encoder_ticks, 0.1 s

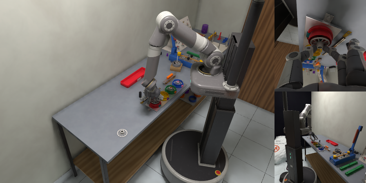R joints -19 47 3 126 -59 42 69, 397 13 871, -12 -48 -87, 98 -21 -2, 17, tips 0 -22 175, 30 102 174, 0 18 177, -30 94 176. Torso joints 876. Base. Camera 299 1282 1949, 14 -77 -62, -98 -18 0
1833,2584,2080,3479,1375,2522,2833,17,0,-22,175,30,102,174,0,18,177,-30,94,176,876,0,0,2048

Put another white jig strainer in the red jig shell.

1829,2587,2080,3479,1375,2520,2839,3,0,-14,172,30,108,170,0,5,173,-30,94,176,876,0,0,2048
